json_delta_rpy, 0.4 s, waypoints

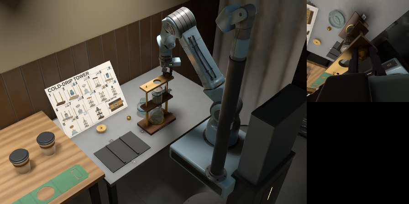R 508 -72 307, 1 0 -100, -58 -82 0, 24. Base. Camera -514 946 1285, 57 -52 -63, -67 -74 0

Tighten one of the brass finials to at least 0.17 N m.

{"arm": {"position": {"x": 3.6, "y": -2.5, "z": 0.0}, "rotation": {"roll": 0.2, "pitch": 0.6, "yaw": -32.2}, "grip": 0.00}, "base": {"forward": 0.0, "left": 0.1, "turn_left": 0.0}}
